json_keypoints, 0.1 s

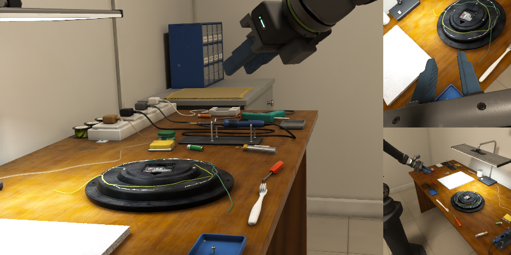R 274 329 266, 83 19 -52, 20 -98 -4, 30. Camera -368 753 326, 87 -46 -19, -48 -88 -5
{"arm": {"points": [173.9, 305.7, 328.9, 268.5, 353.3, 267.0, 278.6, 304.4, 265.1]}}

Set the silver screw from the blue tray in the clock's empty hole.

{"arm": {"points": [180.6, 323.6, 322.0, 272.4, 353.8, 248.2, 270.7, 314.8, 240.8]}}
